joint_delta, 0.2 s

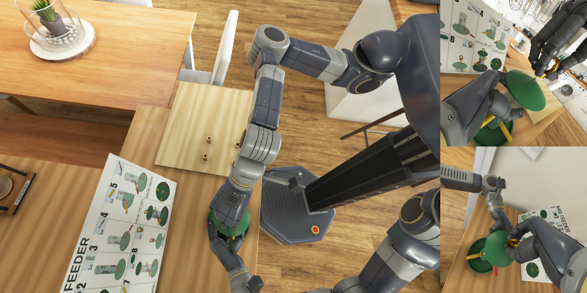R joints 5 102 -87 74 91 -61 17, 504 138 245, -1 0 -100, 56 83 -1, 14, tips 16 29 124, 24 58 125, 6 59 125, -10 43 56, -22 41 51. L joints 54 43 -56 75 107 -78 2, 504 139 147, -37 -86 -34, -92 40 0, 51, tips 15 -13 124, 23 -78 125, 6 -79 125, -10 -44 56, -22 -42 50. Torso joints 573. Base. Camera 560 207 829, -7 -42 -91, -99 10 3

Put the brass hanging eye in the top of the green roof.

R491499495493497495500486t501512497i499494498m500495498r500500500l501499501 L500500500500500500500486t501482497i499508499m500510498r500501500l501500500 B500500500
